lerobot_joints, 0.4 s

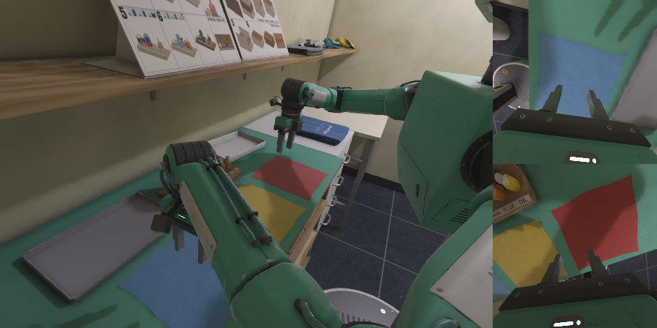R joints 64 53 -62 124 -99 104 -86, 470 -241 153, -1 0 -100, -47 -88 1, 50. L joints 72 51 -74 101 79 -94 -57, 591 291 116, -1 0 -100, 97 -24 -1, 50. Torso joints 603. Base. Camera 421 657 546, 18 -86 -48, -96 -25 10
{"right_j1.pos": 63.8, "right_j2.pos": 53.4, "right_j3.pos": -62.2, "right_j4.pos": 123.8, "right_j5.pos": -99.2, "right_j6.pos": 103.8, "right_j7.pos": -86.2, "right_grip.pos": 46, "left_j1.pos": 71.7, "left_j2.pos": 51.2, "left_j3.pos": -73.8, "left_j4.pos": 100.6, "left_j5.pos": 79.3, "left_j6.pos": -94.0, "left_j7.pos": -56.7, "left_grip.pos": 46, "t1.pos": 603.5, "forward.pos": 0.0, "left.pos": 0.0, "turn_left.pos": 0.0}

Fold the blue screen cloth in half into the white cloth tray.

{"right_j1.pos": 69.9, "right_j2.pos": 42.6, "right_j3.pos": -70.6, "right_j4.pos": 119.8, "right_j5.pos": -100.2, "right_j6.pos": 102.0, "right_j7.pos": -60.7, "right_grip.pos": 46, "left_j1.pos": 71.4, "left_j2.pos": 52.3, "left_j3.pos": -73.8, "left_j4.pos": 98.4, "left_j5.pos": 79.1, "left_j6.pos": -93.0, "left_j7.pos": -60.7, "left_grip.pos": 46, "t1.pos": 604.3, "forward.pos": 0.0, "left.pos": 0.0, "turn_left.pos": 0.0}
